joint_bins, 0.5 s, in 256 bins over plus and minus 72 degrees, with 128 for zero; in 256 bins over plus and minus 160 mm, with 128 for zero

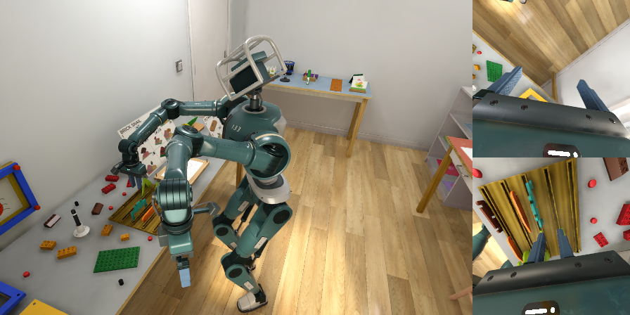R joints 91 17 -105 68 -84 77 -3, 553 -85 128, 0 0 -100, 81 -58 0, 24. L joints 113 1 85 80 68 98 97, 389 545 364, 0 0 -100, 0 100 0, 110. Torso joints 397. Base. Camera 391 971 932, -24 -80 -55, -96 27 3

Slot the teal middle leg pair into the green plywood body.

127 125 128 126 128 128 129 56 128 128 128 128 128 128 128 255 128 128 128 128
